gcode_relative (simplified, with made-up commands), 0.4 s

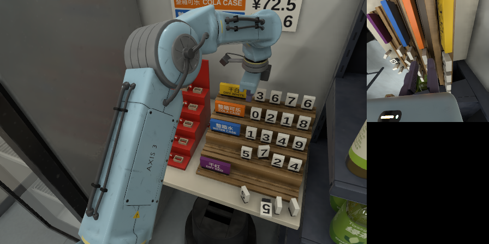R 679 -78 221, 1 3 -100, 100 0 1, 20. Base. Camera 78 -176 678, 63 36 -69, 41 -91 -11

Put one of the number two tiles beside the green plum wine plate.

G91 G1 X-2.8 Y-56.9 Z-15.8 A-1.6 B0.5 C0.0 S20.0
